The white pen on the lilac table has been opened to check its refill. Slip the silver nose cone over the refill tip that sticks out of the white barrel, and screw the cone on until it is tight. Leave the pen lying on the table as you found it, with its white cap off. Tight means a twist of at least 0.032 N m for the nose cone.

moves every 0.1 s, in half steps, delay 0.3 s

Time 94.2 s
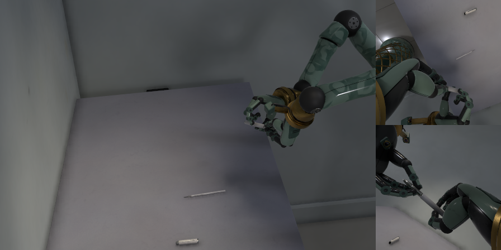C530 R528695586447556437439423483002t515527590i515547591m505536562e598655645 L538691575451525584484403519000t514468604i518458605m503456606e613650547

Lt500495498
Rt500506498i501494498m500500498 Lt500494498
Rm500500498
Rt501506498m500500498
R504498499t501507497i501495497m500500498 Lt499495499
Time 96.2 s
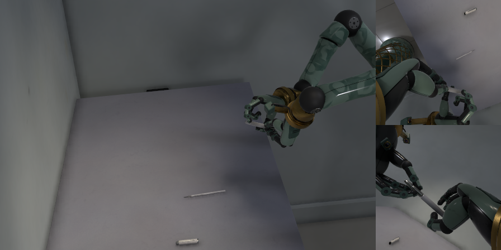C530 R528695586447556437439423483011t514523592i514557592m505537559e598655645 L538691575451525584484403519000t515468605i517459605m503456606e613650547

hold
hold
hold
R502500500
hold
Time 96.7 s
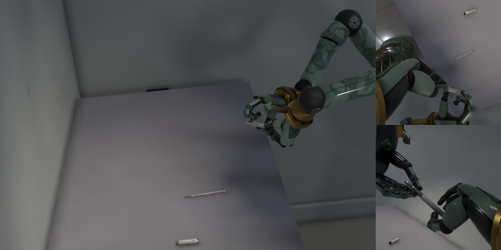C530 R529695586447556437439423483010t514523591i514556592m505537562e598655645 L538691575451525584484403519000t515468605i517459605m503456606e613650547

hold
hold
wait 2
R506500501
R505500503t500504500i500496500
Rt500505500i500495500
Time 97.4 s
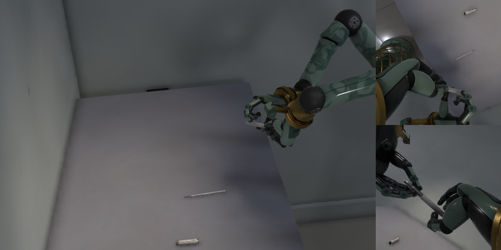C530 R529695586447556437439423483010t514523591i514556592m505537562e598655645 L538691575451525584484403519000t515468605i517459605m503456606e613650547

R504498501i500495500
Ri501495500
Ri501495500
Rt500501500i501495500
Rt500497500i500499500
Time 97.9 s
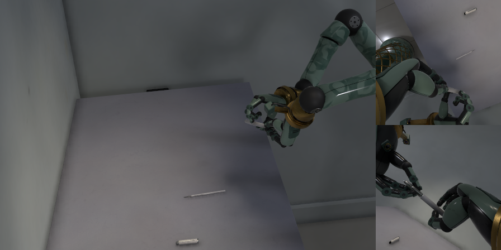C530 R529695587447556437439423483004t514527591i515551592m505537562e598654646 L538691575451525584484403519000t515468605i517459605m503456606e613650547

Rt500500498i500498498
Rt501504497i501496497m500500497
Rt501506497i501494496
hold
Rt501506499i501494498m500500497
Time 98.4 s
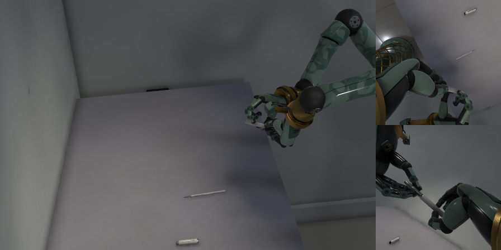C530 R529695587447556437439423483003t514527590i516547591m505537562e599654646 L538691575451525584484403519000t515468605i517459605m503456606e613650547

hold
Rt500506498m500500497
Rt500507497i501493496m500500497
Lt499496499m500504499
Lt500499500m500501500
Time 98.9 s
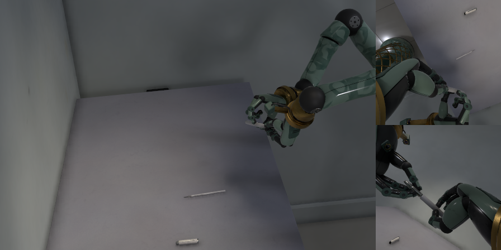C530 R529695587447556437439423483000t515528590i516546592m505537557e599654646 L538691575451525584484403519000t515468605i517459605m503456606e613650547

Rm500500498 Lt500501500i500499500m500499500
Lt500502500i500497500m500498499
Lt500504500i500496500m500497499
Lt500505500i500495500m500496499
Lt499509500i500487500m501488499
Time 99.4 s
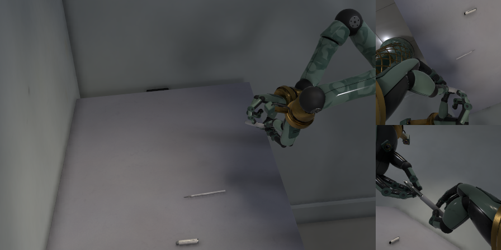C530 R529695587447556437439423483000t514529590i516546592m505537554e599654646 L538691575451525584484403519000t515469605i517459605m503454607e613650547

Lt498506500m501491500
Lm500494500
Li500496501m500499500
hold
hold
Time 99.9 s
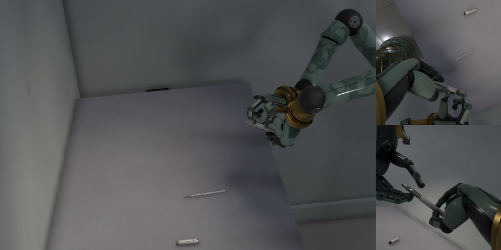C530 R529695587447556437439423483000t514529590i516546592m505537553e599654646 L538691575451525584484403519020t514477605i517446605m504443606e613650547

L504500499503500496500
L504500499512494482500
L502502500522488464500
L500502500535482440500
L502502498547478422500
L504502499550476417500
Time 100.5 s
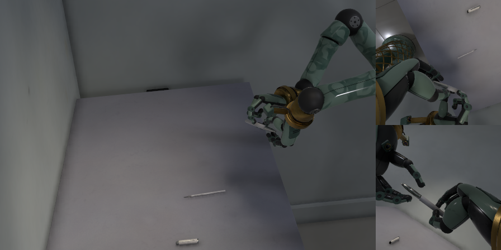C530 R529695587447556437439423483000t514529590i516546592m505537553e599654646 L538691575451524584478404515022t513478605i517443606m503443605e611650547

L504502499550476417500
L508502500550476417500
L510502502551476415500
R504500501 L507502504551476415500
L508502502551476415500
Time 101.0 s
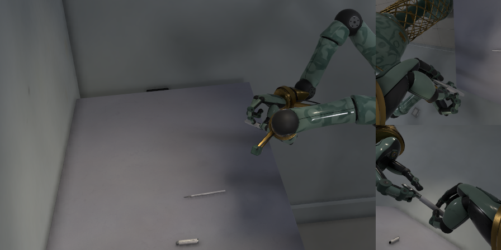C530 R529695587447556437439423483000t514529590i516546592m505537553e599654646 L538691575451524584422445471022t513478605i517443606m504443605e596665539

L508500502551476415500e503516468
L507498504548474416500e509504465
L507498504548476416500
L507498504548476416500
L505498503548476416500
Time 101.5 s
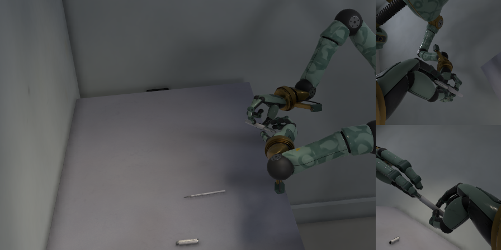C530 R529695587447556437439423483000t514529590i516546592m505537553e599654646 L539691575451524584424537446022t513478605i517443606m504443605e593674531

L505498503548476416500
L505498503549476414500
L505498503551476415500
L504498503550476417500
Rt502507498m500501499 L502496500548476416500
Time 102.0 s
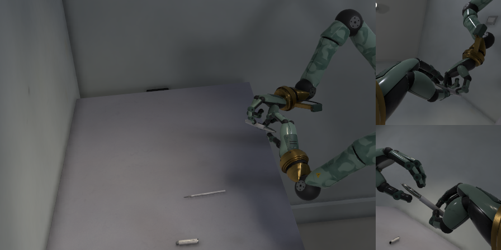C530 R529695587447556437439423483000t514529590i516546592m505537553e599655646 L539691576451524584494595469022t513478605i517443606m504443605e599669523

L502496500548476416500
L502498502548476416500
L500498502549474414500
L500498500549474414500
L500498500548476416500
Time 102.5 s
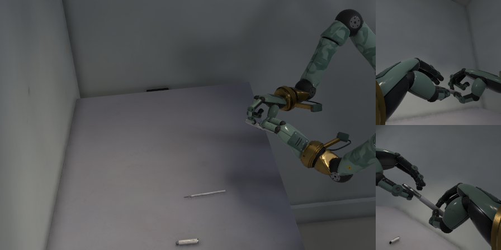C530 R529695586447556437439423483001t515529590i516546592m505538553e599655646 L540690576451524584570569521022t513478605i517443606m504443605e609662519

L498498498546476418500
L500498500539480433500
L502498500528486453500
L502500500514492474500
hold
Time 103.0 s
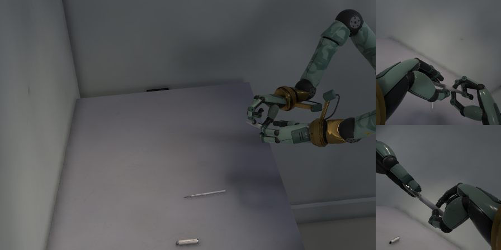C530 R529695587447556437439423483001t515529591i516546592m505538552e599655646 L539690575452525584583482553022t513478605i517443606m504443605e621650526

hold
hold
hold
R506498501498500500500
R507498504496502497500
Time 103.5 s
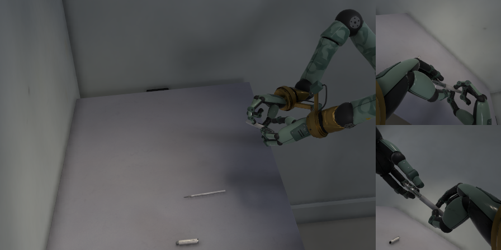C530 R529695587447556437439423483001t515529591i516546592m505538552e599655646 L539689576451524584572457554022t513478605i517443606m504443605e623647532

R507500504496504497500
R505500503496504497500
hold
hold
Lt500494500i500506500m500505500
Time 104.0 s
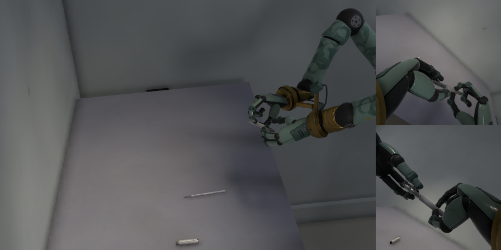C530 R530695587446556437437424486001t515529591i516546592m505538552e599654646 L539689576451524584572457554022t513478605i517443606m504443605e623647532

Lt500493500
R504500501 Li500507500m500506500
Lt500494500i500507500m500506500
Lt499494500i500507500m500506500
Lt499494499i500507499m500506499
Lt500494499m500506499
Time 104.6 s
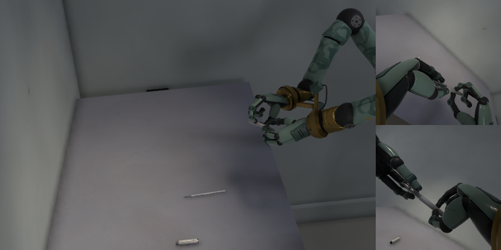C530 R530695587446556437437424486001t515529591i516546592m505538552e599654646 L539690576451524584572457554011t513472605i517449606m504448606e623647532

Lt500495498m500502499
Lt501491497i500505498m500503498
hold
Li500505498m500505498
L502500500500500502500
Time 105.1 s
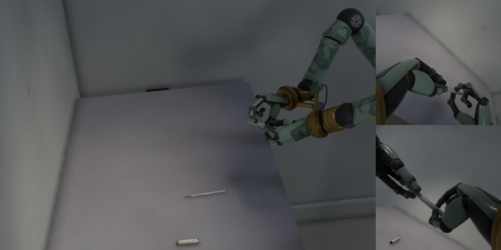C530 R530695587446556437437424486001t515529591i516546592m505538552e599654646 L539690576451524584572457554001t513468605i518456606m503453606e623647532

L504500501493504515500i500501500m501507497
L504500501484508529500
L504500501472514547500
L504500501465518560500t499494498m501505498
L504500501464520566500e460534467
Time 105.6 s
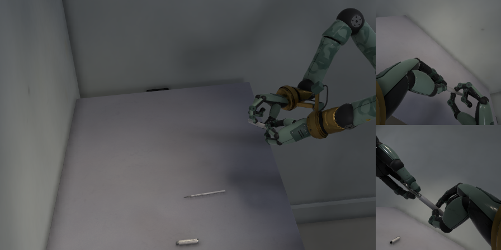C530 R530695587446556437437424487001t515529591i516546592m505538552e599654646 L539690576451524584575462554000t514465604i518460604m503452606e623648530

L504502501461520567500i499503499
Rt500506497i501492496 L505502503461520567500
L506502501461520567500
L504502501461520567500t499494498
L504502501464520566500
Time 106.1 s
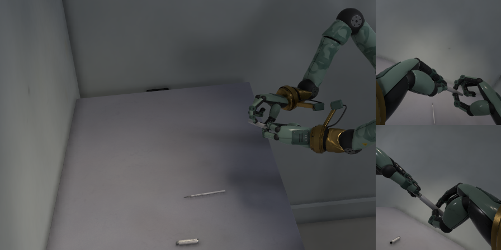C530 R530694587446556437437424486001t515529591i516546592m505538552e599654646 L539690576451525584587525543000t515465604i518460605m504453606e615655522

L504502501462520565500
L504502501461520567500
L504502503461520567500
L504502503462520565500
L504502501462520565500
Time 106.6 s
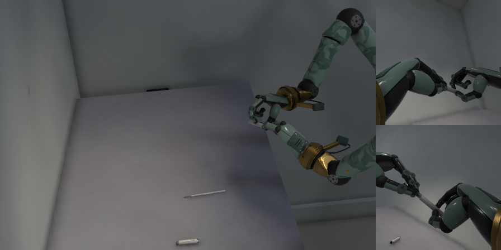C530 R530695587446556437437424486001t515528591i516546592m505538552e599654646 L540691576451524584555583508000t514465604i517461604m504452606e606665518

L502502500462518565500
L502502500462518565500
L502502500461520567500
L502500500459520567500
L502500500462518565500
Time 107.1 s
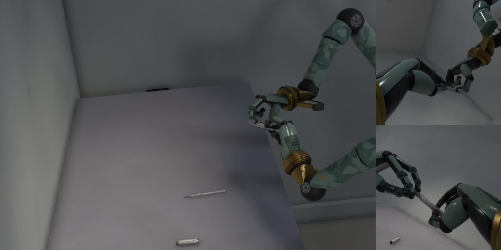C530 R530695587446556437437424487001t515528591i516546592m505538552e599654646 L539691575451524584492594468000t514465604i517461604m504452606e599670522

L500500500462518565500
L500500500462518565500
L502498500462518565500
L504498503462518565500
L504498503462520565500
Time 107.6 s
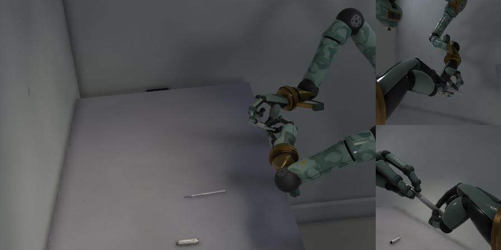C530 R530695587446556437437424487001t515528591i516546592m505538552e599654646 L539692575451524584433552446000t514465604i517461604m504452606e594674529

L502498500461520567500
L502498500461518567500
L504498501462518565500
L506498501462518565500
L504498503462518565500
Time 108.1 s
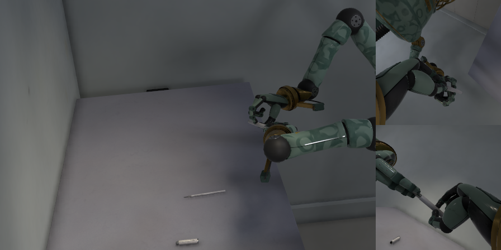C530 R530695587446556437437424487001t515528591i516546592m505538552e599654646 L538691575452524584413480456000t514465604i517461604m504452606e592673535

L504498503461518567500e537454520
L504498501461520567500
L504498501462520565500
L504498501462518564500
L504498501468514553500
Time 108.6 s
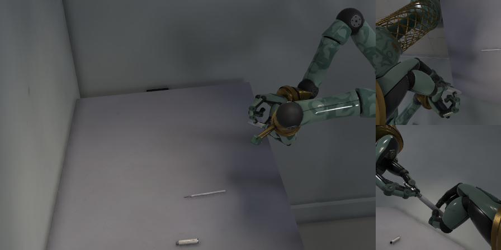C530 R530695587446556437437424487001t515528591i516546592m505538552e599654646 L538691575451524584441420489000t515465604i517461604m504452606e601659542

L504498501478510538500
L504498501488504520500
hold
L502500498500500500500
hold
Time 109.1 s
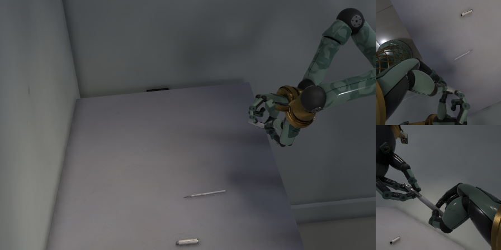C530 R530694587446556437437424487001t515528591i516546592m505538552e599654646 L538690575451524584491403523000t515465604i517461604m504452606e614649547

Lt499495498m500504498
Lt500498500i500501500m500501500
Lt500501500i500499500m500499500
Lt500502500i500497500m500498500
L502500500t500503500i500494501m500497500
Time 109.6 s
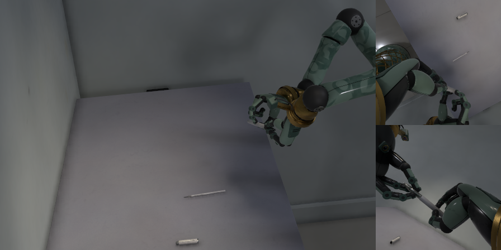C530 R530695587446556437437424487001t515528591i516546592m505538552e599654646 L538690575451525584494403525000t515465604i517461604m504452606e615649548

Lt500503499i500494500m500496499
Lt500509500i500486501m500491499
Lt499508500i500485501m500493499
Lt499507500i501487500m500496500
Li501494500m500501500
